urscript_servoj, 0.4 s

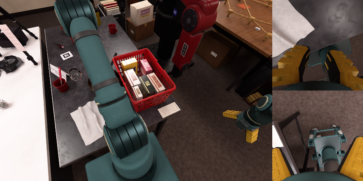R joints -35 51 -14 97 -11 42 34, 528 48 1047, 0 0 -100, 0 -100 0, 87. L joints 93 30 2 143 28 -1 -62, 53 405 903, 0 -21 -98, 84 -53 12, 29. Torso joints 228. Camera 41 65 1614, 24 51 -82, 91 -42 0
servoj([-0.6130, 0.8982, -0.2389, 1.6906, -0.1922, 0.7308, 0.6021]) # right
rq_move(1) # right
servoj([1.6268, 0.5191, 0.0304, 2.4913, 0.4814, -0.0124, -1.0840]) # left
rq_move(170) # left
set_torso([0.228])

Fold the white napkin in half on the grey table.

servoj([-0.6116, 0.8990, -0.2386, 1.6890, -0.1919, 0.7316, 0.6009]) # right
servoj([1.8112, 0.7118, 0.2194, 2.4980, 0.3992, -0.3228, -1.0565]) # left
rq_move(174) # left
